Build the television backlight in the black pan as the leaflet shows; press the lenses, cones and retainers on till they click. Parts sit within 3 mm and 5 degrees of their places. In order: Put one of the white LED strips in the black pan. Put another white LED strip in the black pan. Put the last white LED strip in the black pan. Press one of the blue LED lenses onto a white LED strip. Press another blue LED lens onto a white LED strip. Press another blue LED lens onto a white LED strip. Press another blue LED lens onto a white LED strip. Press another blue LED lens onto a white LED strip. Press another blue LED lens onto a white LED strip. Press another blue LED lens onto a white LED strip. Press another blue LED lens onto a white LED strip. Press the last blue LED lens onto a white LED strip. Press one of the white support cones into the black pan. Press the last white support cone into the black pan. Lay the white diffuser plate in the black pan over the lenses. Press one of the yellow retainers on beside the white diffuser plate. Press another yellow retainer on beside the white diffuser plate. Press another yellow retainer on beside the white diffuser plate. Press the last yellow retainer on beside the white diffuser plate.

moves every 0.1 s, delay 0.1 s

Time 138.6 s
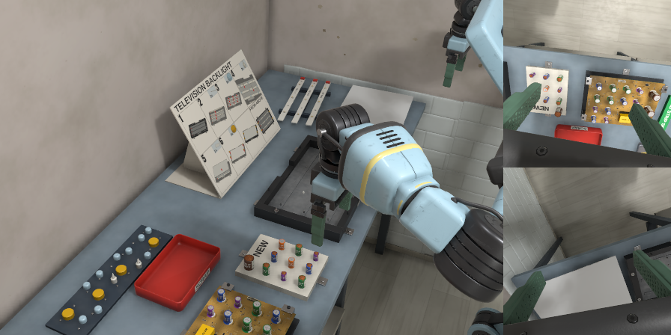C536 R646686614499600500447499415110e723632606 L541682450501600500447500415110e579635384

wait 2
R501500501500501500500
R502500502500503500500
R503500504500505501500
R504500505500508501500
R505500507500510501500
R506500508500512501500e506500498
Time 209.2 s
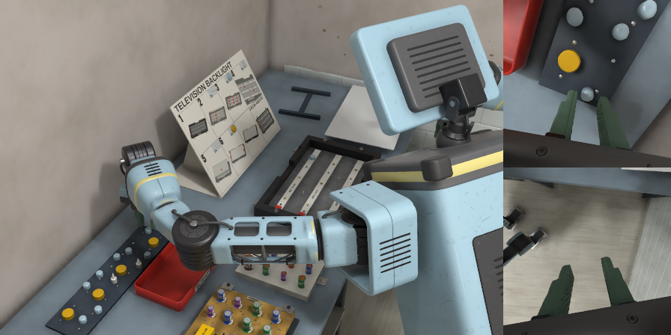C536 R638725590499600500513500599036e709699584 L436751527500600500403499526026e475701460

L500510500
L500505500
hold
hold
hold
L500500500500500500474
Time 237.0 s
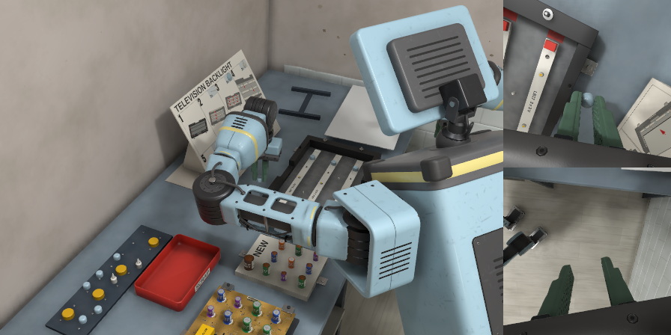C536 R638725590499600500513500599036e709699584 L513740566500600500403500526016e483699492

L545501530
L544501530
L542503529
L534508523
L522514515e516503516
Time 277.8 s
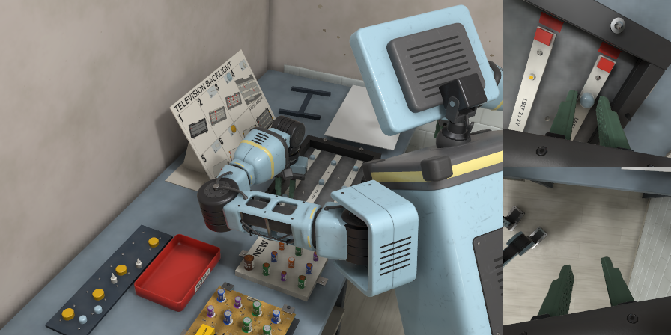C536 R638725590499600500513500599036e709699584 L528752560500600500403500526026e485706495

L483471484
L472477475
L465488469
L461497465
L460500464
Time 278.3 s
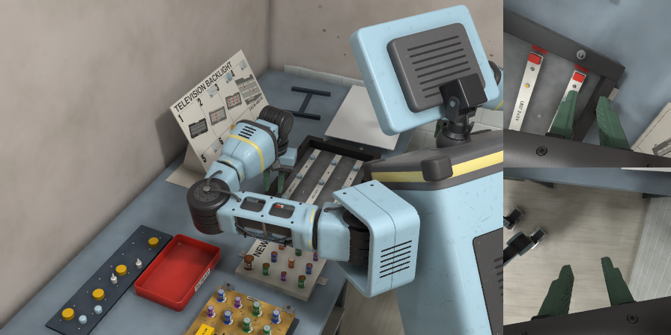C536 R638725590499600500513500599036e709699584 L517740551500600501403500526026e479700483

L460500464
L460500464
L460500464
L460500465
L460500465
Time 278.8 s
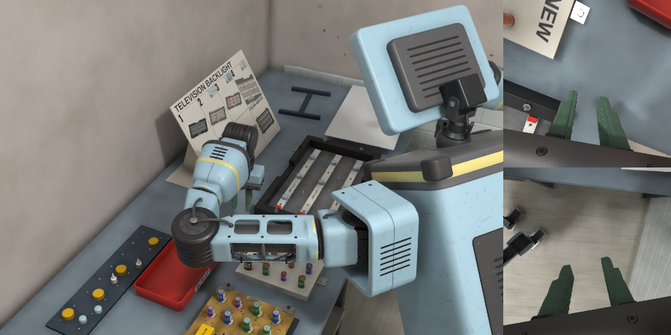C536 R638725590499600500513500599036e709699584 L495740531500600500403500526026e475698457

L460500464
L460500464500500501500
L460500464
L460499464
L460500464
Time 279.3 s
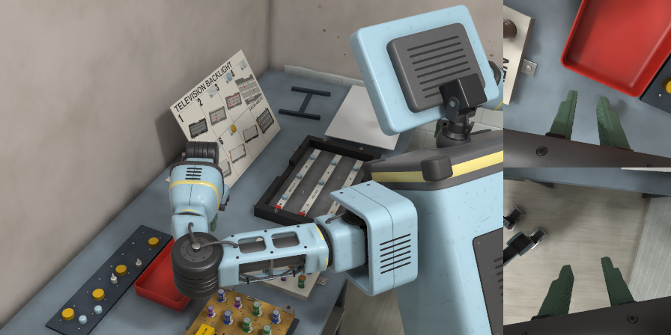C536 R638725590499600500513500599036e709699584 L474740512500600500403500526026e478694434

L460500464
L460500464
L461500465
L461500464e506498485
L460500464e506501487
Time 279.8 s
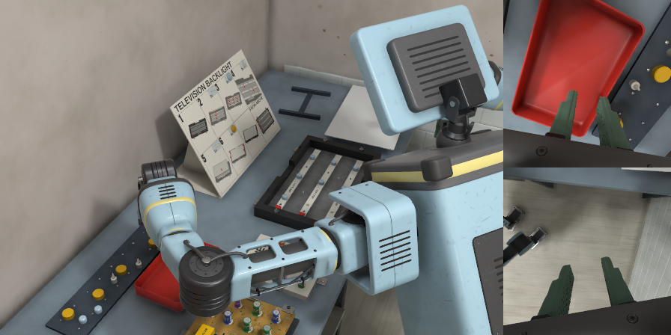C536 R638725590499600500513500599036e709699584 L452741493501600500403501526026e483689421

L460499464
L461500464
L461500464
L461502465
L462505466
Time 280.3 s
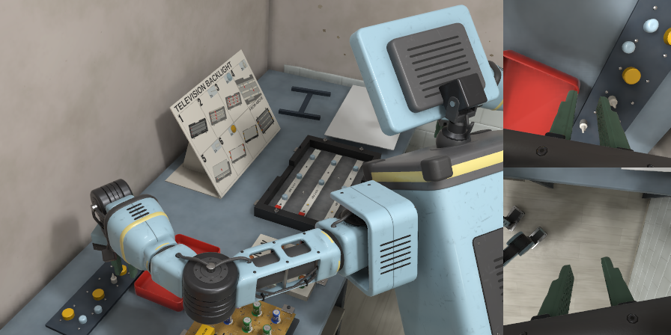C536 R638725590499600500513500599036e709699584 L430740473501600500403501526026e484689418

L470511473
L482517484
L491515493
L497507498
L500502500500500501500
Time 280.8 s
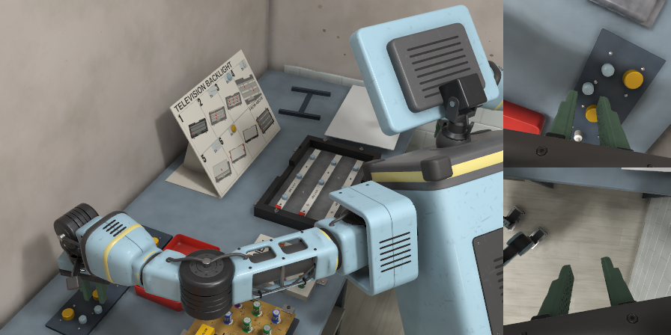C536 R638725590499600500513500599036e709699584 L417746462501600501403501526026e483690421

hold
hold
L500509501499500501500
L500518501
L501520501
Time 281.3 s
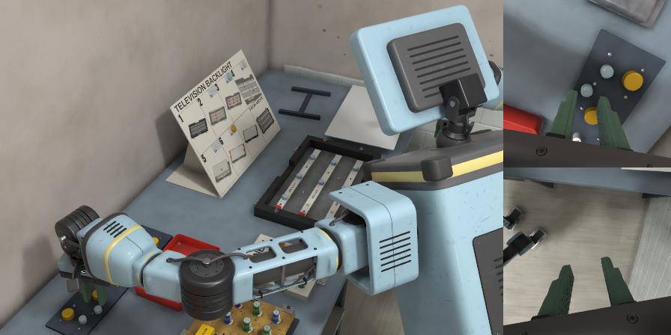C536 R638725590499600500513500599036e709699584 L417748462500600500403500526026e483690420

L500516500
L500509500
hold
hold
hold
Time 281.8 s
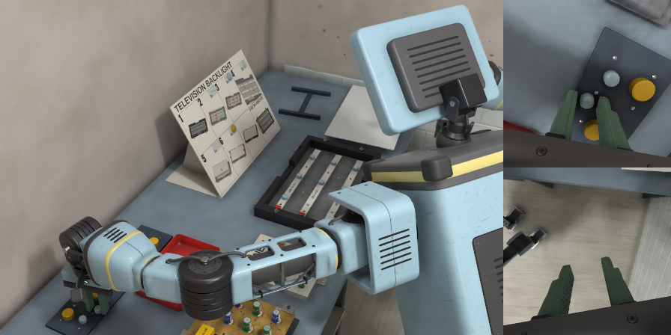C536 R638725590499600500513500599036e709699584 L417755462500600500403500526026e483691421

L500500500500500500475
hold
hold
hold
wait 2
L500494500
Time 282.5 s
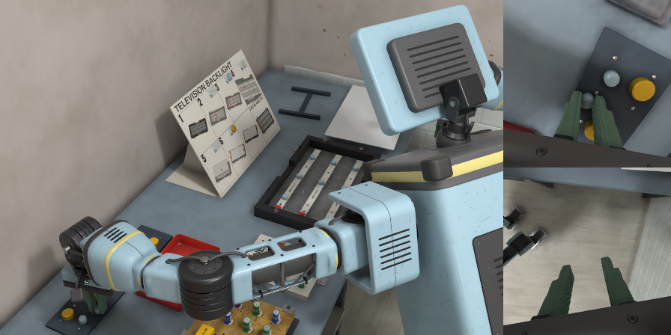C536 R638725590499600500513500599036e709699584 L417755462500600500403500526016e483691421

L500482500
L507471505
L518466513
L529472521e504498490
L538485528
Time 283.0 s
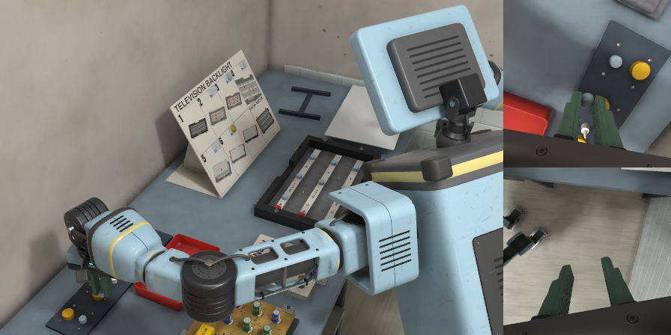C536 R638725590499600500513500599036e709699584 L422743465499600500403499526016e484689418

L543496532
L545500534
L546501534
L547501534501500498500
L546501534
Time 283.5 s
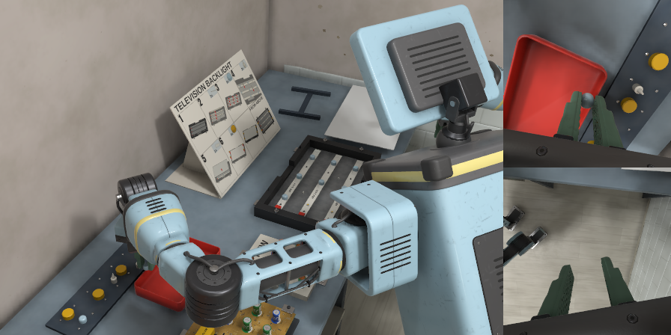C536 R638725590499600500513500599036e709699584 L446740482498600499403499526016e486688415

L546501534
L546501534
L546501534
L546500534
L545501533
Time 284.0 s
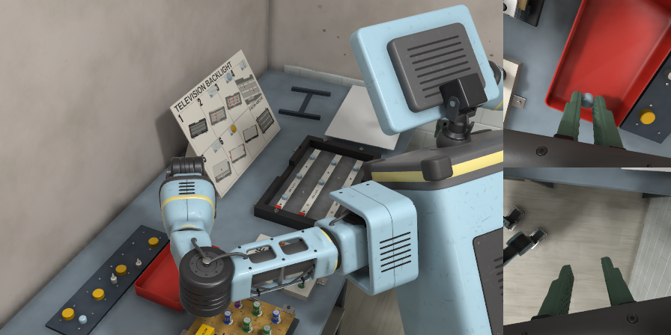C536 R638725590499600500513500599036e709699584 L471740500499600500403499526016e482690422

L545501533500500499500
L546500533
L546500534e490508543
L545500533e492505544
L545500533
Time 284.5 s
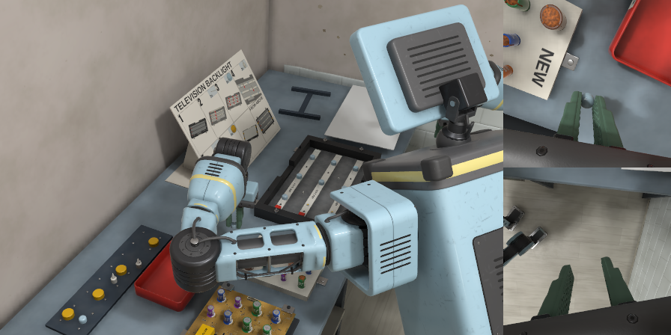C536 R638725590499600500513500599036e709699584 L495740518499600500403499526016e476695441

L546501533500500499500
L546500533
L546500533
L545500533e510504555
L545500533e515502556
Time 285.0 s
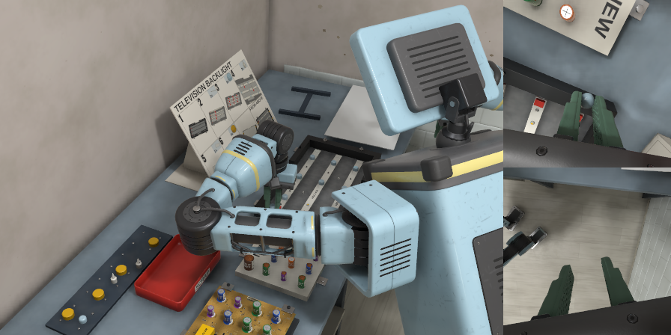C536 R638725590499600500513500599036e709699584 L520740536500600500403500526016e476699469

L545501532e518502553
L544504531e521505549
L536509526e520506539
L523515517e514507524
L512515508
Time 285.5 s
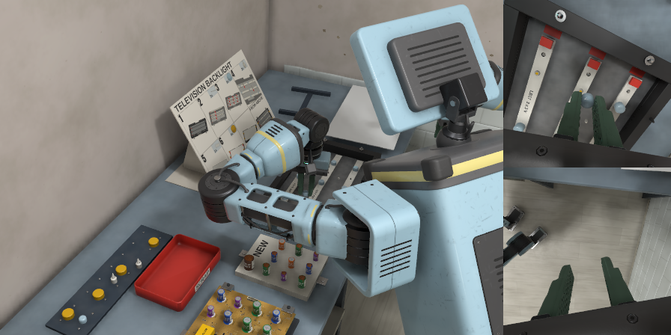C536 R638725590499600500513500599036e709699584 L542743551500600500403500526016e486701497

hold
hold
L499500500
hold
L499505500
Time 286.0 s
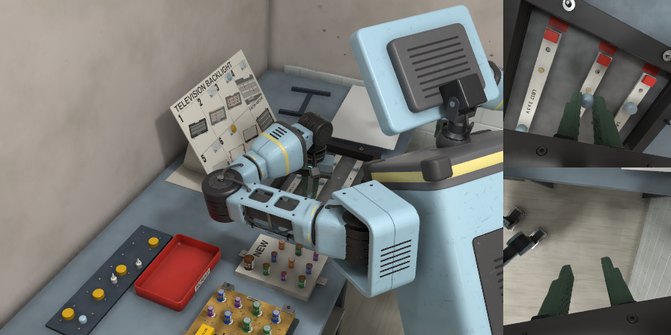C536 R638725590499600500513500599036e709699584 L544746552500600500403500526016e487703499

L499513501
L498517501
L499515500
L499512500
L500510500
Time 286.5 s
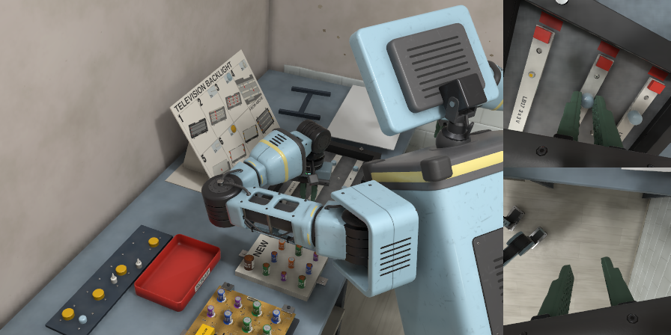C536 R638725590499600500513500599036e709699584 L543752553500600500403500526016e487706499

L499511500
L499515500
L499517500
hold
hold
L499511500
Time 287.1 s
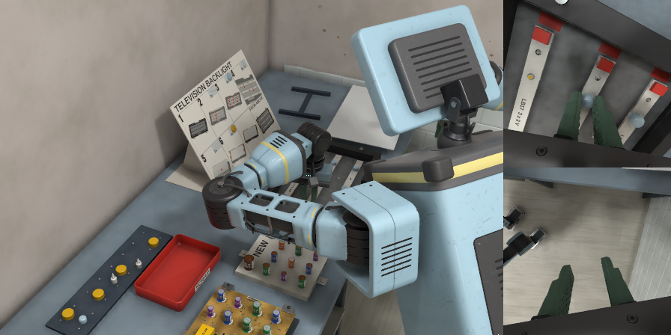C536 R638725590499600500513500599036e709699584 L544753552500600501403500526016e487707498

L499507500
L499502500
L499498500
hold
L500498500
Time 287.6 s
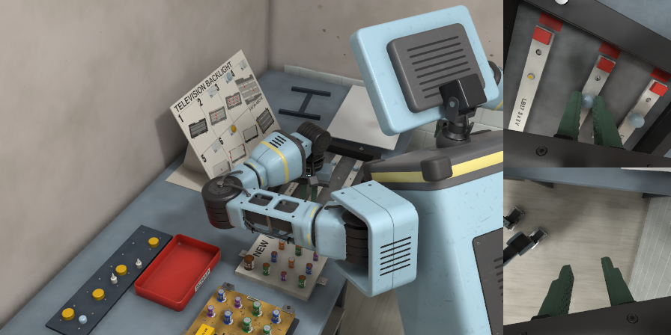C536 R638725590499600500513500599036e709699584 L544753552501600500403500526016e487707498

hold
hold
L500501500
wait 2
L500501500
hold
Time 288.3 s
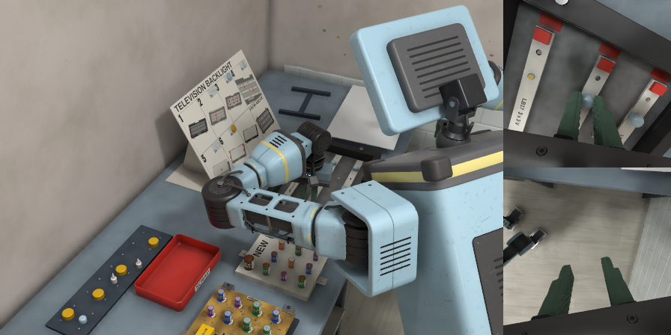C536 R638725590499600500513500599036e709699584 L544753552500600501403500526016e487707498

hold
hold
L500500500500500500510
hold
hold
hold
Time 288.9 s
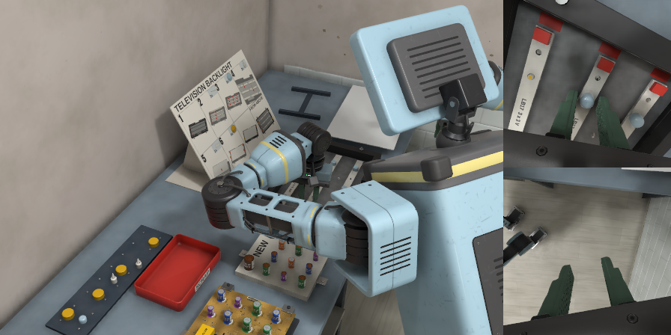C536 R638725590499600500513500599036e709699584 L544753552500600501403500526026e487707498

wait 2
L500497500
L500486500
L497476498500499500500
L485472489499496500500
L472474480499493500500e482483471
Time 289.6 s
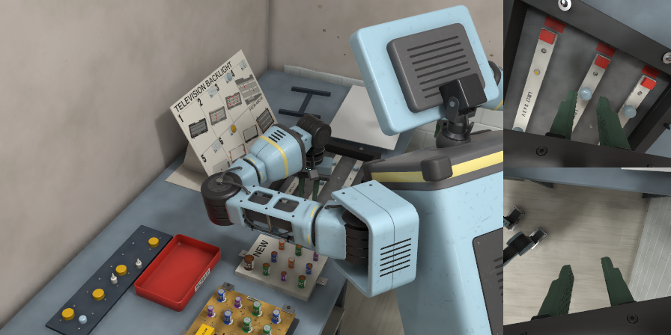C536 R638725590499600500513500599036e709699584 L542746552500600501403500525026e487705498

L463484472500492500500
L458494469500493500500
L456500467500494500500
L455500467500494500500
L456500467500494500500
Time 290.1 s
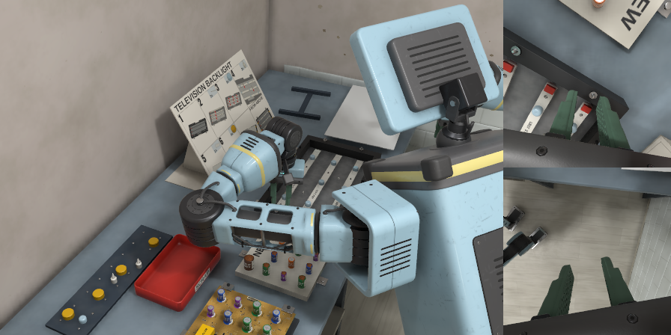C536 R638725590499600500513500599036e709699584 L521740536500600501401500512026e477700476

L455500467499494500500
L455500467499494500500
L456500468500493500500
L456500468500493501500
L456500467500494501500
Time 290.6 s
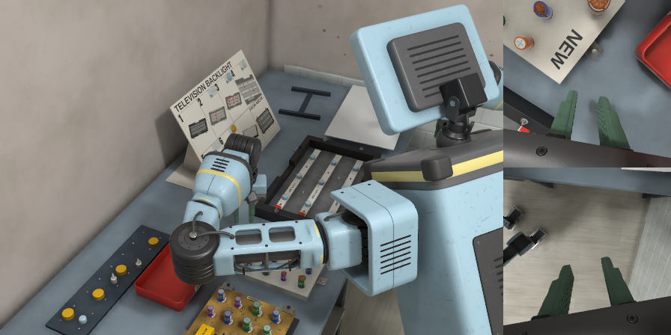C536 R638725590499600500513500599036e709699584 L497740518501600501400501500026e475696446

L455500467500494500500
L455500467500493500500
L455500467500493501500
L456500467500494501500e510494471
L456500467500494500500
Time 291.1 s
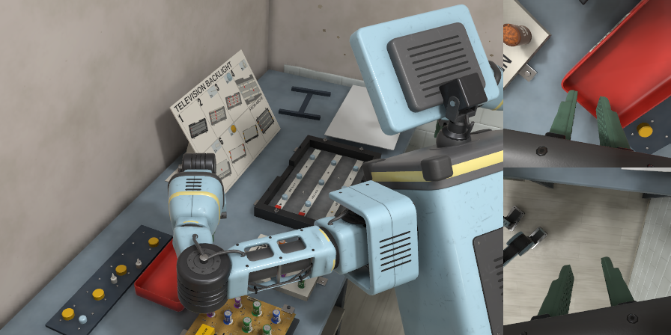C536 R638725590499600500513500599036e709699584 L473741501500600501401500488026e481691425

L456499467500493500500
L456500466499493501500
L456500467500494501500
L456500467500494501500
L456499467500494501500
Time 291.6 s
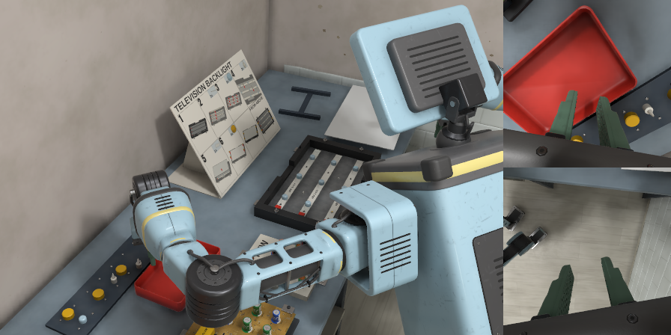C536 R638725590499600500513500599036e709699584 L449741483500600501403501476026e486688415

L456499468500494500500e499503501
L456500467499493500500e497504505
L456501467499493501500e495504508
L457501468500494501500
L458504469500494501500
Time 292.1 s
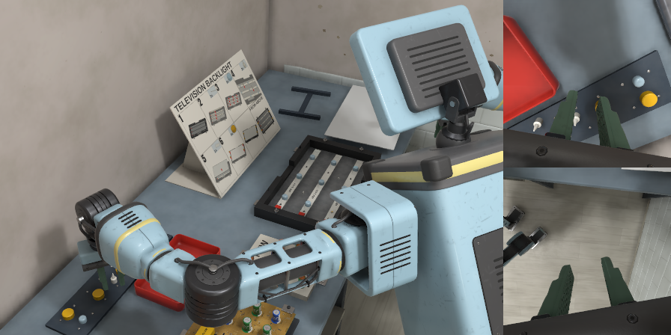C536 R638725590499600500513500599036e709699584 L424741465501600500407501464026e485689416

L461509472499494501500
L474516481499496501500
L487518491
L495512497
hold
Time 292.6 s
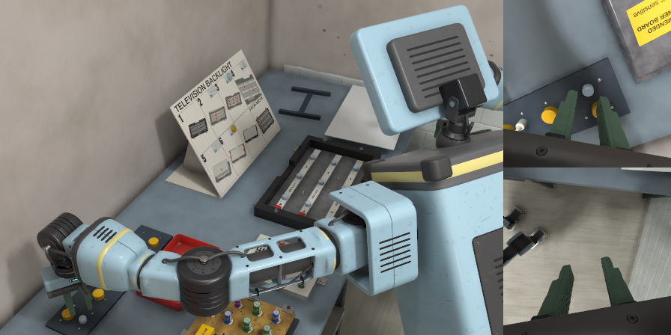C536 R638725590499600500513500599036e709699584 L410747455500600500409500458026e482691423

hold
hold
hold
L500501500
L500509501
L500516502
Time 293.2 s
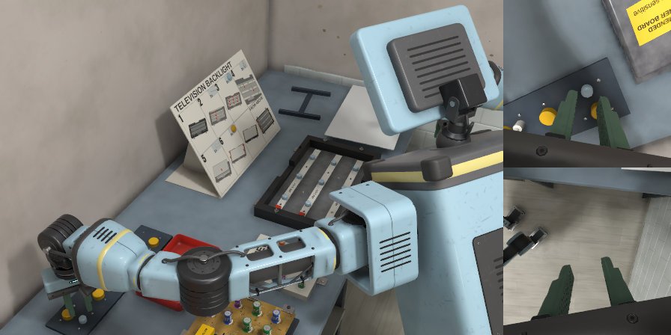C536 R638725590499600500513500599036e709699584 L410748455500600500409500458026e482691423

L499518501
L499515500
L500509500
hold
hold
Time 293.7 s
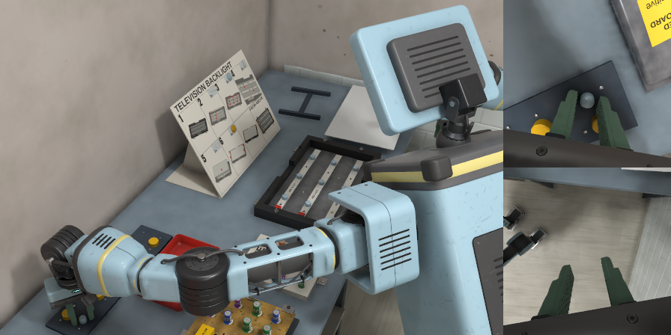C536 R638725590499600500513500599036e709699584 L410755455500600500409500458026e481692424

L500500500
L500500500500500500474
hold
hold
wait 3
L500498500
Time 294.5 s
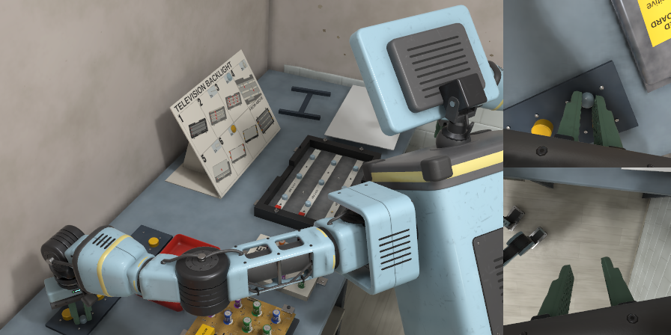C536 R638725590499600500513500599036e709699584 L410755455500600500409500458015e481692424

L500489500
L502477501
L511468507
L522467514
L534478521
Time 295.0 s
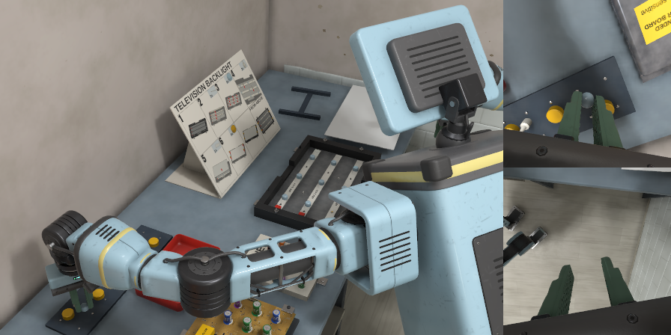C536 R638725590499600500513500599036e709699584 L413745457499600500409500458015e482691422

L543490526e510497479
L547498528e509499483
L547501529e507497488
L547502530
L547501530501500498500
